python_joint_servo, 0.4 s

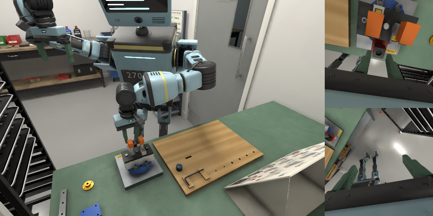R joints 138 47 -84 98 118 -115 58, 410 -257 410, 0 0 -100, 0 -100 0, 110. L joints 111 19 -99 86 -86 83 -77, 506 64 119, 0 0 -100, 59 -80 0, 36. Torso joints 480. Base. Camera 1008 296 603, -83 -16 -53, -19 98 0
right.servo_j([2.410, 0.820, -1.459, 1.706, 2.052, -2.007, 1.017])
right.gripper.move(0.110)
left.servo_j([1.932, 0.332, -1.722, 1.509, -1.494, 1.451, -1.338])
left.gripper.move(0.036)
torso.move(0.480)
base.move(0.000, 0.000, 0.000)

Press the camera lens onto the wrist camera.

right.servo_j([2.403, 0.820, -1.463, 1.706, 2.049, -2.003, 1.015])
left.servo_j([2.049, 0.358, -1.671, 1.489, -1.383, 1.565, -1.289])
torso.move(0.481)
